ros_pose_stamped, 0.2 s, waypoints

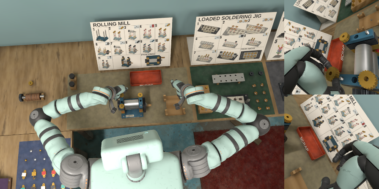R 412 -219 210, -1 0 -100, 93 36 -1, 23, tips 13 15 90, 13 64 92, 5 37 62. L 433 48 154, 0 0 -100, -66 75 0, 10, tips 15 -23 90, 15 -54 92, 6 -38 52. Base. Camera 19 -16 1364, 32 -3 -95, -8 -100 1
right_pose: {position: {x: 0.4123, y: -0.2188, z: 0.2103}, orientation: {x: -0.568, y: -0.823, z: 0.004, w: 0.002}}
right_gripper: {position: 0.0228}
right_thumb: {thumb_x: 0.0135, thumb_y: 0.0150, thumb_z: 0.0904}
right_index: {index_x: 0.0133, index_y: 0.0640, index_z: 0.0918}
right_middle: {middle_x: 0.0054, middle_y: 0.0368, middle_z: 0.0622}
left_pose: {position: {x: 0.4331, y: 0.0477, z: 0.1540}, orientation: {x: -0.353, y: 0.936, z: 0.000, w: 0.001}}
left_gripper: {position: 0.0105}
left_thumb: {thumb_x: 0.0147, thumb_y: -0.0228, thumb_z: 0.0905}
left_index: {index_x: 0.0151, index_y: -0.0539, index_z: 0.0916}
left_middle: {middle_x: 0.0055, middle_y: -0.0378, middle_z: 0.0523}
base: {forward: 0.0000, left: 0.0000, turn_left: 0.000}

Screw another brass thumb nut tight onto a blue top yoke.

right_gripper: {position: 0.0227}
right_index: {index_x: 0.0138, index_y: 0.0643, index_z: 0.0925}
right_middle: {middle_x: 0.0054, middle_y: 0.0371, middle_z: 0.0613}
left_pose: {position: {x: 0.4332, y: 0.0487, z: 0.1491}, orientation: {x: -0.353, y: 0.936, z: 0.002, w: -0.003}}
left_gripper: {position: 0.0000}
left_thumb: {thumb_x: 0.0147, thumb_y: -0.0328, thumb_z: 0.0860}
left_index: {index_x: 0.0171, index_y: -0.0409, index_z: 0.0846}
left_middle: {middle_x: 0.0055, middle_y: -0.0378, middle_z: 0.0522}
